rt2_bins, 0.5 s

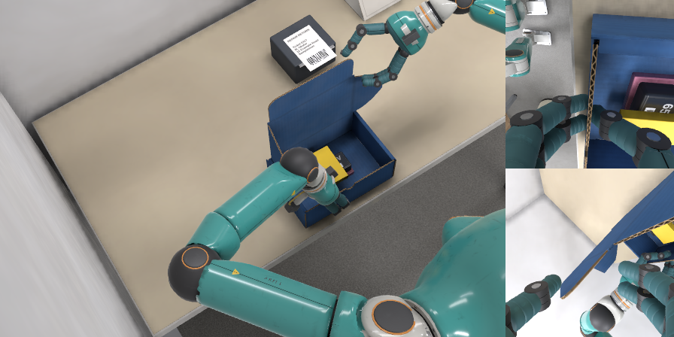R 552 -61 1071, 16 87 -46, -67 -25 -70, 56, tips 0 -37 145, 12 36 146, -12 36 146. L 414 88 865, -1 -34 -94, 100 0 -1, 0, tips 0 6 145, 12 -7 146, -12 -7 146. Base. Camera -159 493 2315, 44 -18 -88, -52 -85 -9

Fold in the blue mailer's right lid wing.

0 120 151 117 124 76 148 140 128 128 128 128 128 128 128 128 128 128 128 128 128 128 128 254 128 128 128 128 128 128 128 128 128 128 128 128
